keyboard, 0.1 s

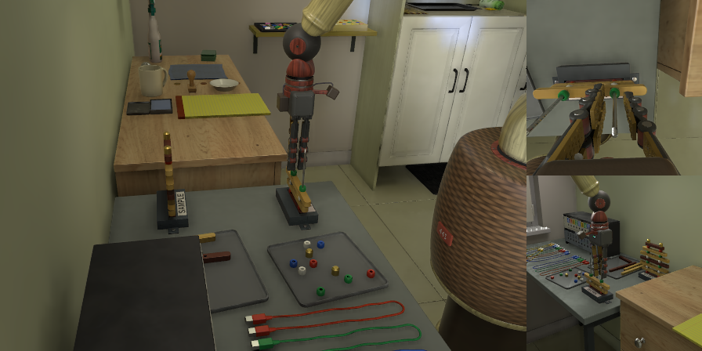R 91 484 1019, 1 100 0, -20 0 98, 26. Base. Camera 1384, 1 46 89, 100 -3 0

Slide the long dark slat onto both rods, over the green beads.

> r22
